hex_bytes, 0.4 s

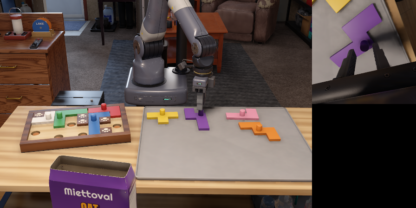R 162 627 1266, 0 100 0, 29 0 96, 36. Base. Camera 1548, 0 44 90, 100 1 0

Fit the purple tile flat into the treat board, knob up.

7F080390F800800800ACC800800800
